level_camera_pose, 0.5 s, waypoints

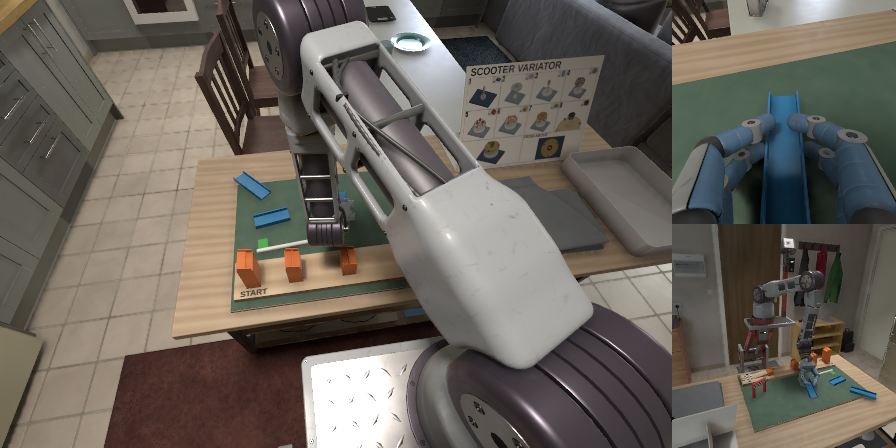R 0 696 553, 8 64 77, 99 0 -11, 11, tips 18 -16 144, 18 11 142, -18 27 147, -18 -28 147. Base. Head -8 55. Camera 736, 0 82 57, 100 0 0
R500674388508564577599500489011t500500500i500500500m500500500r500500500 B500500500 E500500

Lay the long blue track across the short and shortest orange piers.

R502667386511564576599500486034t500491503i500515505m500496500r500505499
